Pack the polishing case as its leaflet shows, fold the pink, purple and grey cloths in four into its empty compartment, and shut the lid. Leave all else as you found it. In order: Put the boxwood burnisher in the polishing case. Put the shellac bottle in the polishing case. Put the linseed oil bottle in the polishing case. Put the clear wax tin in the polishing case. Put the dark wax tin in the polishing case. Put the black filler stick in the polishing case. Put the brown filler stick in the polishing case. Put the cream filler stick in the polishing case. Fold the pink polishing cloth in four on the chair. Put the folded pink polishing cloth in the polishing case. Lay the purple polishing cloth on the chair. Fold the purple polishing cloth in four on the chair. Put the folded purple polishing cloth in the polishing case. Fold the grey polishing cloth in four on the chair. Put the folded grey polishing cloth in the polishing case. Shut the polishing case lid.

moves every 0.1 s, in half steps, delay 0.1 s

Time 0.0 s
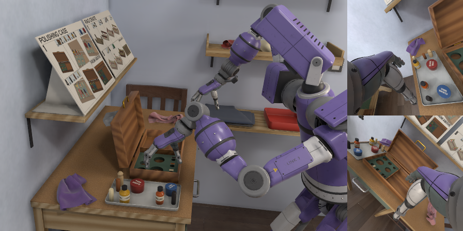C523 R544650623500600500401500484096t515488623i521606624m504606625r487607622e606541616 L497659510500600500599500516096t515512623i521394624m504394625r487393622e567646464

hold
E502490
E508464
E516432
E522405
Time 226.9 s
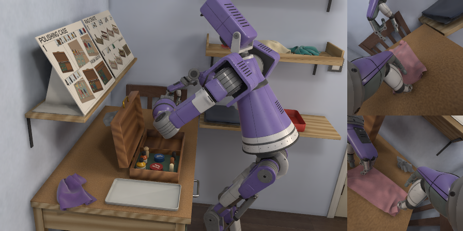C523 R503685724486599498402486484032t515514625i515580626m506543574r490540566e604658719 L499705679500600503504503400011t515474623i516440622m506456571r490460563e499655579

L500504507t501484496i501510497m500500497
L501504504503500501500t501488497i501508498m500500497r500500497
L499500503m500500497r500499497
L499500503503500501500t500496500i500504500m500500497
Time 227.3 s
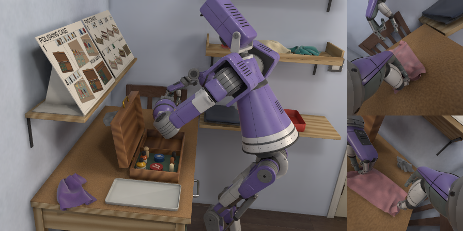C523 R503685724486599498402486484032t515514625i515580626m506543574r490540566e604658719 L499705680500600504504504400000t516461620i517447621m507456567r490459559e499655579

L499500506m500500497r500499498
L498500504502500499500t500497500i500502500m500500497r500499498
L498502504502500499500t500497500i500502500m500499498
L499502503503500501500t500499501i500500501r500499499
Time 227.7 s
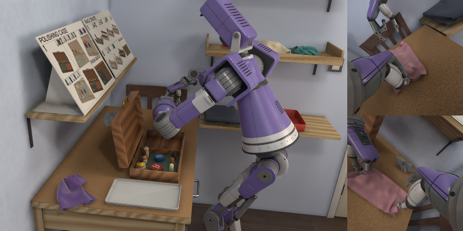C523 R503685724486599498402486484032t515514625i515580626m506543574r490540566e604658719 L499705681500600506504506400000t516462622i517447622m507456564r490458557e499655580

L501502504t500498500i500502500
L501504504503500501500t500490497i501508497
Lt501488496i502510496
L499504503503500501500t501487496i502511496
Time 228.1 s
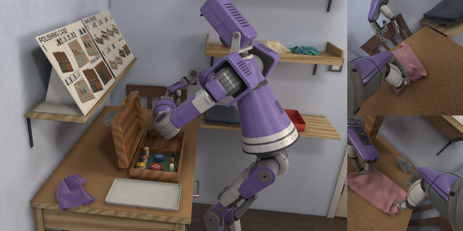C523 R503685724486599498402486484032t515514625i515580626m506543574r490540566e604658719 L499705682500600508504508400000t516461622i517448623m507455563r490457556e499656580

L501504504t501487495
L501504504t501486495i502512495
L499506506502500499500t501485495i502513495
hold
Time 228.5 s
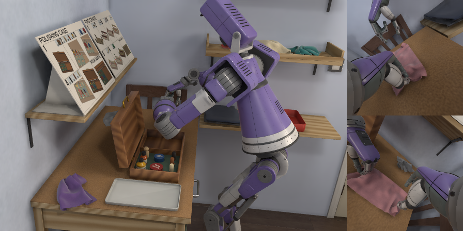C523 R503685724486599498402486484032t515514625i515580626m506543574r490540566e604658719 L499705683500600509504509400000t516462623i517449623m507455563r490457556e500656580

L501506504
Lt501486495i502511495
hold
L500504500i502512495m500500499
hold
Lt503485494
